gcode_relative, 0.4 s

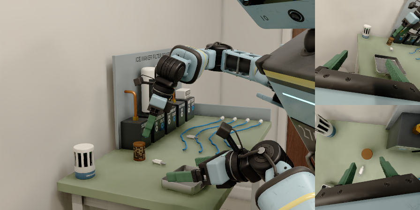R 487 -362 101, 35 -9 -93, -23 -97 1, 66. L 437 -24 93, 66 -70 -28, -73 -69 0, 108. Base. Camera 624 784 412, -14 -97 -20, -99 15 -1

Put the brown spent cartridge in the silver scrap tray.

T1 G91 G1 X9.7 Y-2.4 Z-18.5 A0.1 B0.2 C0.1 S57.0
